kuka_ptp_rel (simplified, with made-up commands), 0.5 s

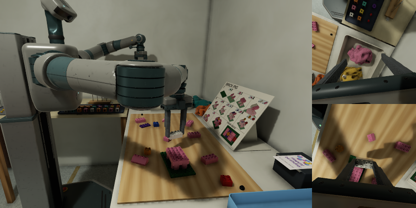R joints 89 55 -91 114 -91 88 -40, 546 -299 99, 0 0 -100, 99 16 0, 62. L joints 122 67 -104 99 -76 103 -128, 539 479 291, 0 -1 -100, -35 94 -1, 128. Torso joints 637. Base. Camera 279 -931 429, 26 92 -28, 96 -27 2

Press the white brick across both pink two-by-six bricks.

R: PTP_REL {A1 -1.42, A2 6.80, A3 0.27, A4 0.71, A5 -1.02, A6 -0.87, A7 2.36}
R: GRIP(50.3)
L: PTP_REL {A1 -0.05, A2 -0.06, A3 -0.02, A4 -0.11, A5 -0.01, A6 -0.03, A7 -0.05}
